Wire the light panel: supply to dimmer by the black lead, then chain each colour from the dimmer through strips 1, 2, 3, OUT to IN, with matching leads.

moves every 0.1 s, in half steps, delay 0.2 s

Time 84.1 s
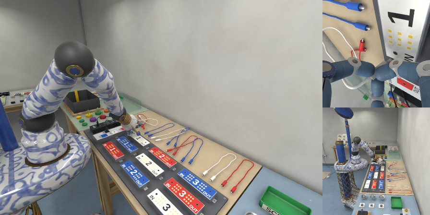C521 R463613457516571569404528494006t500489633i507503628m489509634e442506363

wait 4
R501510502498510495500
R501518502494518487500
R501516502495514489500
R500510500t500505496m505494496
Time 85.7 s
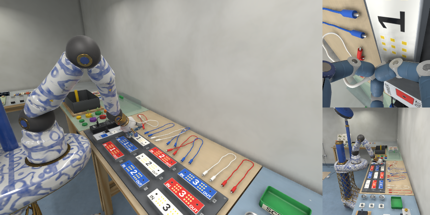C521 R463618459525573563405532500006t500489633i507503627m488508634e441501379

R498504496487500506500m507496495
hold
hold
R497502493495500502500t500507495i498499499m508495494
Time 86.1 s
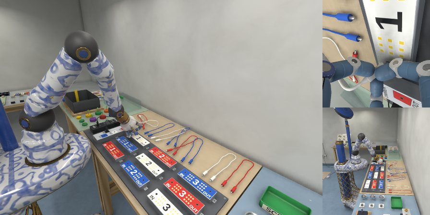C521 R463618458523579557404529498006t500489633i507503628m488508633e438498383

R493500490492500506500t500508494i497498498m510494493
R492502488490500507500
R494504487491500504500i498500500
R496504491493500503500
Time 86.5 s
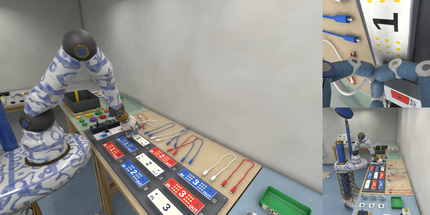C521 R462618457521582554404527497005t500489633i506503627m489509633e436497384

R497504497
R499506498
R500508500
hold
